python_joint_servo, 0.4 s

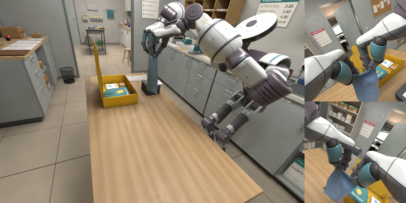R joints -7 141 57 98 97 -43 51, 834 -92 349, 17 21 -96, 95 21 21, 0, tips 20 50 153, 31 64 155, 4 63 154. L joints 129 29 -61 96 62 -83 53, 836 -21 348, 17 -21 -96, -96 20 -21, 0, tips 19 -50 154, 30 -65 156, 5 -65 154. Torso joints 295. Base. Camera 1177 702 525, -37 -77 -52, -92 39 7
right.servo_j([-0.118, 2.458, 1.001, 1.718, 1.690, -0.755, 0.882])
right.gripper.move(0.000)
right.move_thumb(0.020, 0.050, 0.153)
right.move_index(0.031, 0.064, 0.155)
right.move_middle(0.004, 0.063, 0.154)
left.servo_j([2.253, 0.499, -1.061, 1.670, 1.086, -1.449, 0.920])
left.gripper.move(0.000)
left.move_thumb(0.019, -0.050, 0.154)
left.move_index(0.030, -0.065, 0.156)
left.move_middle(0.005, -0.065, 0.154)
torso.move(0.295)
base.move(0.000, 0.000, 0.000)

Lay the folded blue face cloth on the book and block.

right.servo_j([-0.118, 2.457, 1.000, 1.716, 1.690, -0.756, 0.880])
right.move_thumb(0.026, 0.090, 0.134)
right.move_index(0.028, 0.036, 0.142)
right.move_middle(0.007, 0.051, 0.147)
left.servo_j([2.254, 0.500, -1.060, 1.668, 1.086, -1.450, 0.918])
left.gripper.move(0.001)
left.move_thumb(0.026, -0.091, 0.134)
left.move_index(0.028, -0.036, 0.142)
left.move_middle(0.007, -0.052, 0.148)
base.move(0.000, -0.068, 0.002)
